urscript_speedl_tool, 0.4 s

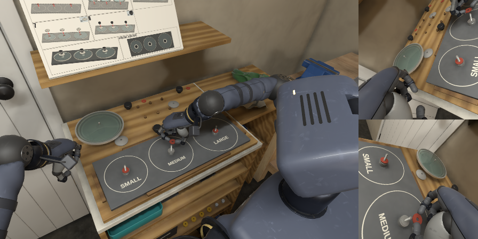R 7 595 523, 0 100 0, -95 0 31, 8, tips 17 30 107, 18 62 108, 7 45 63, -10 43 56, -22 42 51. L -273 551 371, 0 100 0, -14 0 -99, 15, tips 17 -26 107, 17 -68 108, 7 -43 74, -10 -40 66, -21 -39 60. Base. Camera 671, 4 68 73, 100 -5 0

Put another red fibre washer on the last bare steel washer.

speedl(in_tool([0.017, 0.002, 0.002, 0.00, 0.00, 0.00]), a=5) # right
rq_move(242) # right
set_thumb([-0.001, -0.010, 0.005]) # right
set_index([0.000, 0.005, 0.002]) # right
set_middle([0.000, 0.001, 0.005]) # right
set_ring([0.000, -0.002, 0.004]) # right
set_little([0.001, -0.002, 0.003]) # right
speedl(in_tool([0.000, 0.000, 0.000, 0.00, 0.00, 0.00]), a=5) # left
rq_move(216) # left
set_thumb([0.000, 0.000, 0.000]) # left
set_index([0.000, 0.000, 0.000]) # left
set_middle([0.000, 0.000, 0.000]) # left
set_ring([0.000, 0.000, 0.000]) # left
set_little([0.000, 0.000, 0.000]) # left
set_base([0.000, 0.000, 0.000])
